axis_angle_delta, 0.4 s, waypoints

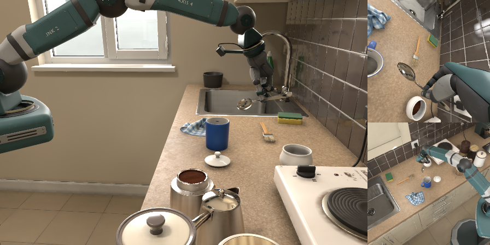R 668 -385 187, -23 -36 -91, 96 7 -27, 0, tips 15 39 124, 17 52 124, 6 45 63. Camera -65 -890 412, 60 73 -33, 77 -64 -1

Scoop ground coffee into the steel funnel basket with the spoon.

position: 0.7 -2.5 0.2; rotation: -0.68 -0.21 0.70 16.5; thumb: 0.1 1.1 -0.4; index: 0.2 -0.8 -0.3; middle: 0.0 0.0 0.0
